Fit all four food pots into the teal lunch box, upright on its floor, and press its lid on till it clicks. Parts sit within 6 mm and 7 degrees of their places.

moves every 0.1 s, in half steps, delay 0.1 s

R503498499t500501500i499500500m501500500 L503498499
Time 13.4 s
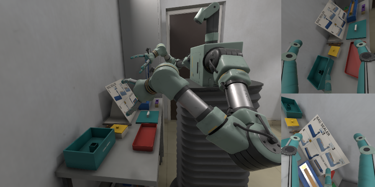C514 R493516538419550471460488591142t500418647i571541647m429541647e581521601 L491543404453543578588511547142t500582647i571459647m429459647e567559330

R503500502501500496500t500509500i492496500m508496500
R505506503504500491500t500512500i490494500m510494500
R507514507506502480500t500511500i491494500m509494500
R509522511510502471500t500508499i491495499m509495499
R512528515513504463500t500506500i491495500m509495500
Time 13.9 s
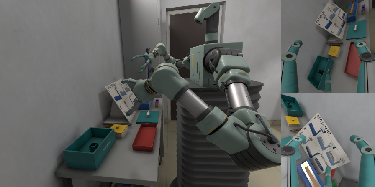C514 R493518538422556472460489591123t500431647i560535647m440535647e578520600 L491543404453543578588510547142t500582647i571459647m429459647e567559330

R513532516515502457500t500505500i491495500m509495500
R517536518516504455500t500506500i490494500m510494500
R519540518516504455500t500507500i490494500m510494500
R526548522517506456500t500508500i490494500m510494500
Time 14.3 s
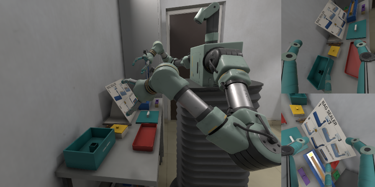C514 R496524542438575479459491591100t500438647i549528647m452528647e570517599 L491543404453543578588510547142t500582647i571459647m429459647e567559330

R532558524519506457500t500508500i490494500m510494500
R543572529520508460500t500508500i490494500m510494500
R554586534520508463500t500508500i490494500m510494500
R565598539521508466500t500508500i489494500m511494500
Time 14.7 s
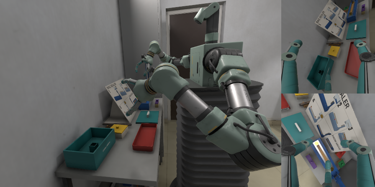C514 R501535546457590490460491591075t500448647i537521647m463521647e569515598 L491543404453543578588510547142t500582647i571459647m429459647e567559329

R569604541520508467500t500511500i489494500m511494500
R569608541518508466500t500512500i489494500m511494500
R566608542515508464500t500512500i494496500m506496500
R566606545509508465500t500512500i495497500m505497500
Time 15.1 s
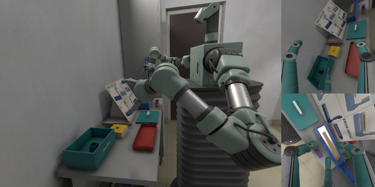C514 R513553553475597502462489592048t500461647i524514647m476514647e575517600 L491543404453543578588510547142t500582647i571459647m429459647e567559329

R568606546502506465500t500512500i496498500m504498500
R566604545496504471500t500503499i494497498m506497498
R560600540492502476500t500513495i481489491m519489491
R546588531493502486500t500503499i497498499m503498499
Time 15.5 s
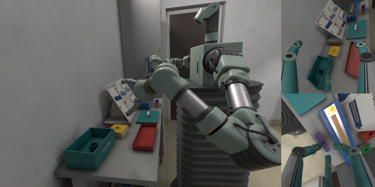C514 R524571561495600503464495593031t500472646i519511646m481511646e584519602 L491543404453543578588510547142t500582647i571459647m429459647e567559330

R530570520494502491500t500512497i490494495m510494495
R516546508t500498502i510505504m490505504
R506524502t500498502
hold
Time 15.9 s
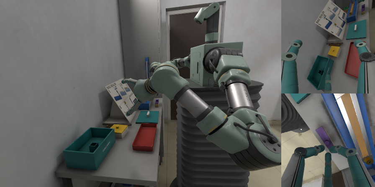C514 R529583564500600500464500593018t500480645i513507644m487507644e588519602 L491543404453543578588510547142t500582647i571459647m429459647e567559330

Ri504503502
hold
hold
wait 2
R503496499
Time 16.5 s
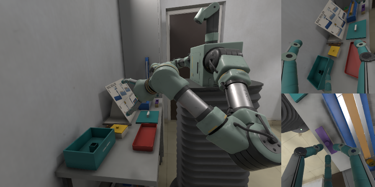C514 R529584564500600500464500593030t500477646i520512647m480511646e588519602 L491543404453543578588510547142t500582647i571459647m429459647e567559330

R503494499
hold
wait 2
R501500498
R501514498
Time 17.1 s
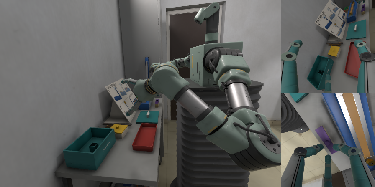C514 R529583564500600500464500593030t500477646i520512647m480511646e588519602 L491543404453543578588510547142t500582647i571459647m429459647e567559330

R501530498
R501548498
R501556498
R501552498
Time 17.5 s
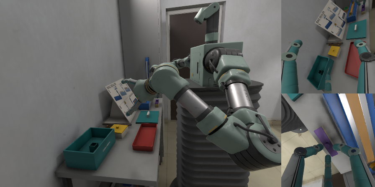C514 R529590564500600500464500593030t500477646i520512647m480511646e587522602 L491543404453543578588510547142t500582647i571459647m429459647e567559330

R503542499
R503526499
hold
hold
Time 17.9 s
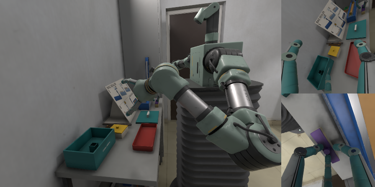C514 R529596564500600500464500593030t500477646i520512647m480511646e587524601 L491543404453543578588510547142t500582647i571459647m429459647e567559330

hold
Rt500504500i496497500m503499500
Rt500505500i495497500m504498500
hold
Rt500505500i495497499m504498500
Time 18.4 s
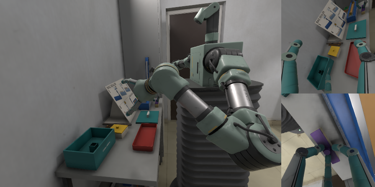C514 R529596564500600500464500593022t500481646i516509647m483510646e587524601 L491543404453543578588510547142t500582647i571459647m429459647e567559330

Rt500505500i495497499m504498500
Ri495497500m504498500
Rt500499500i496498500m499500500
Ri496498501m499500500
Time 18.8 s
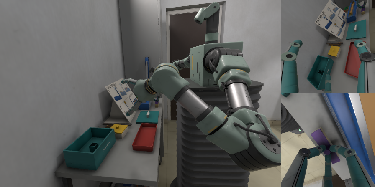C514 R529596564500600500464500593016t500483647i511506647m485509647e587524601 L491543404453543578588510547142t500582647i571459647m429459647e567559330

Rt500505498i496498498m505497498
Rt500513494i487493491m515491492
Rt500519491i481489486m522487487
Rt500516492i483490488m520488488
R503494499i484491489
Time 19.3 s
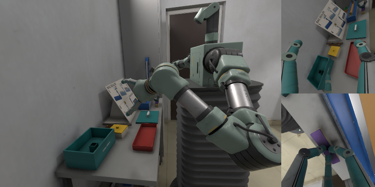C514 R529596564500600500465500593011t500486646i508505645m487509646e587524601 L491543404453543578588510547142t500582647i571459647m429459647e567559330

R501480498
R496462495
R490436486500504500500
R480418477500508500500
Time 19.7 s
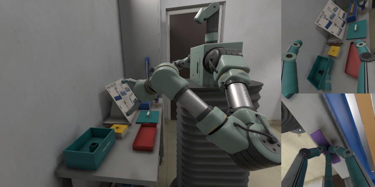C514 R528592563500600500465500594011t500486646i509505645m487509646e586523602 L491543404453543578588510547142t500582647i571459647m429459647e567559330

R471404468500518500500t500517491i481490487m520485486
R461402464502526501500t500519490i479489485m522484484
R454408464500536500500t500520488i477488483m524482482
R447416467500538500500
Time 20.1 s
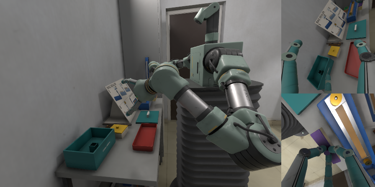C514 R522576558500600500477500597010t500486646i508504645m487509646e578522600 L491543404453543578588510547142t500582647i571459647m429459647e567559330

R442424468500540500500
R440428471500536500500i478489484
R445436475500526500500
R457448481500516500500
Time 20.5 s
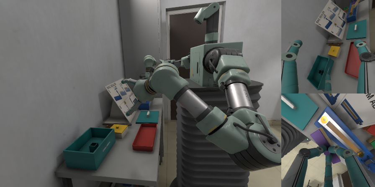C514 R512564553500600500498500600010t500486646i508504645m487509646e565521596 L491543404453543578588510547142t500582647i571459647m429459647e567559330

R475466488
hold
hold
hold
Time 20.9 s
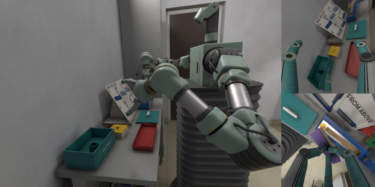C514 R509560552500600500502500600010t500486646i508504645m487509646e561519595 L491543404453543578588510547142t500582647i571459647m429459647e567559329

hold
hold
Ri478490484m524481481 B500502503
B502507512
B504514525
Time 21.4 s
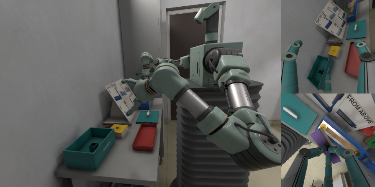C514 R507561550500600500500500600010t500486646i508505645m487509646e559519593 L492543402452543577587511548142t500582647i571459647m429459647e568559328

B505521539
B506528551
B507534562
B508539570
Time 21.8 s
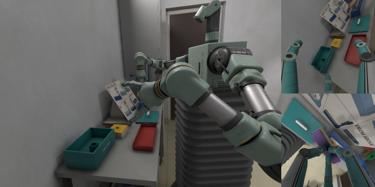C514 R492561525500600500487500599010t500486646i508505645m487509646e537519575 L496543377442543570580510559142t500582647i571459647m429459647e583559314

B508542576
B508544579
Ri478491485m524480481 B508544580
B508543578
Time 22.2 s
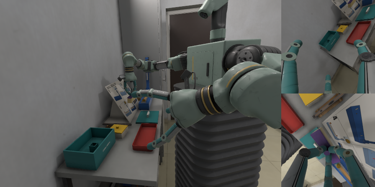C514 R475560481500600500465500594010t500486646i508505645m487509646e509519541 L513543338429543555565510575142t500582647i571459647m429459647e611559296

B508540573
B508536566
B507531557
B505525546
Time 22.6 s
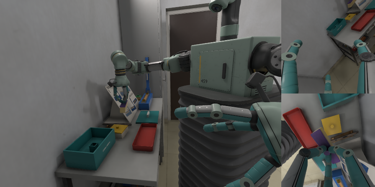C514 R469560441500600501448500585010t500486646i508505645m487509646e490519506 L533543307419542541549510587142t500582647i571459647m429459647e638559285

B504518533
B503510518
hold
hold
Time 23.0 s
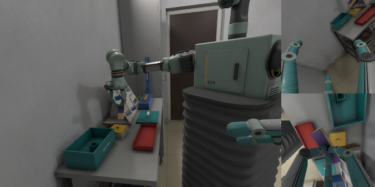C514 R469560428500600501442500582010t500486646i508505645m487509646e486519494 L542543298417542536543510589142t500582647i571459647m429459647e647559283

hold
hold
hold
R494500484500502500500
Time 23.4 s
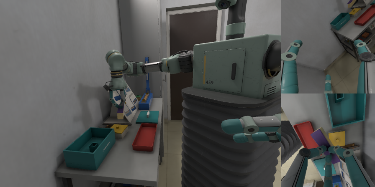C514 R469560429500600500443500582010t500486646i508505645m487509646e486519494 L541543299417543536544511589142t500582647i571459647m429459647e647559283

R480508472500504500500i478492486m524479480
R462516453500512500500
R448524438500522500500
R438528424500530500500
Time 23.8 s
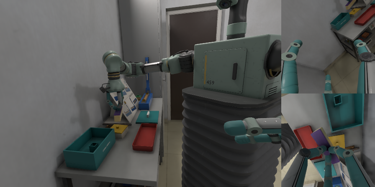C514 R464563422501600500447500585010t500486646i507506645m486508646e483521487 L541543299417543536544510589142t500582647i571459647m429459647e647559283

R432530418500536500500e467514410
R436530420499534502500t500520488i480490486m525480480
R443530428501528503500
R460530449501518503500e484504438
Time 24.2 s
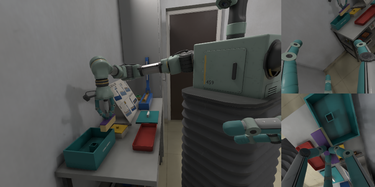C514 R452569408501600500465500594010t500486646i507506645m486508646e478524473 L541543298417543536544510589142t500582647i571459647m429459647e647559283

R475530469e491506460
R487520487499504502500e495500479
R498510496e498504492
hold
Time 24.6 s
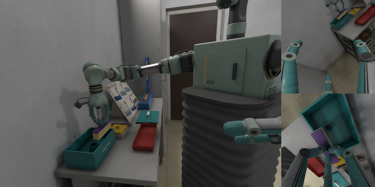C514 R449573404500600501469500595010t500486646i507506645m486508646e476524468 L541543299417543536544510589142t500582647i571459647m429459647e647560283

hold
hold
R502498501i481489486m526481479
R501502503499498497500
R499506504499494494500
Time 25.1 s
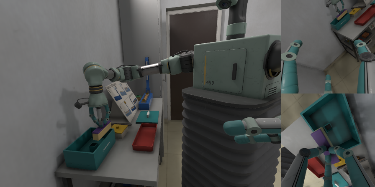C514 R449573404500600500469500595010t500486646i507506645m486508646e476524468 L541543299417543536544510589142t500582647i571459647m429459647e647560283

R499510504500494493500
R501510503
R502512501499498497500
R502512501
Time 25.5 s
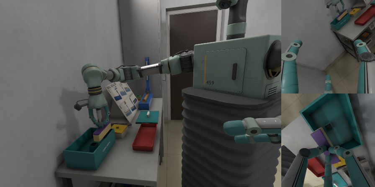C514 R449575404504600500466501594010t500486646i507506645m487508646e476525468 L541543299417543536544510589142t500582647i571459647m429459647e647560283

R503512502
R502510504500500500500
R504510505
R505510503
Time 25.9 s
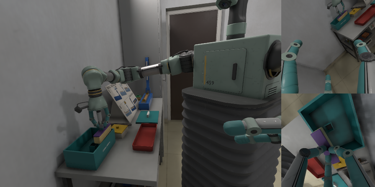C514 R449578404504600500466501594010t500486646i507506645m487508646e477526468 L541543299417543536544510589142t500582647i571459647m429459647e647560283

R505510503i481489487
R505510503
R503510502
R502512501
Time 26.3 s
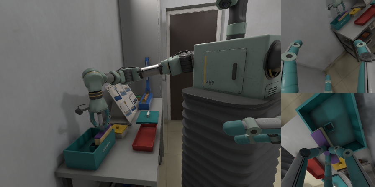C514 R449580405504600500466501594010t500486646i507506645m487508646e477528468 L541543299417543536544510589142t500582647i571459647m429459647e647560283

R502512501
R502512501
R503512502
R502510501
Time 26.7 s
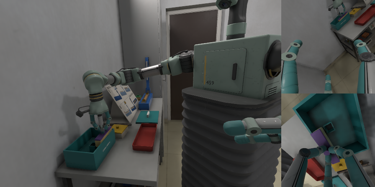C514 R449582405504600500466501594010t500486646i507506645m487508646e477529468 L541543299417543536544510589142t500582647i571459647m429459647e647560283

R502510501
R502510501
R502512501t500521488i482489487
R501512503
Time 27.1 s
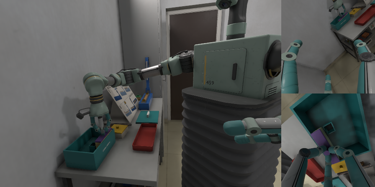C514 R449585405504600500466501594010t500486646i507506645m487508646e478530468 L541543299417543536544510589142t500582647i571459647m429459647e647560283

R501512503499500497500
R501512503499500494500
R501512503498500489500
R499510502496500488500
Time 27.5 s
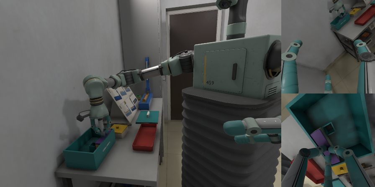C514 R449587405506600500466502594010t500486646i508505645m487508646e478532468 L541543299417543536544510589142t500582647i571459647m429459647e647560283

R501510503496500488500
R502510501
R504512501
R504512501
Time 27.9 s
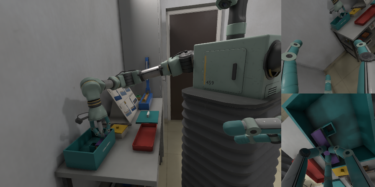C514 R449589405512599498466506594010t500486646i507505645m486508646e478533467 L541543299417543536544510589142t500582647i571459647m429459647e647560283

hold
Ri482490489
R502496501
hold
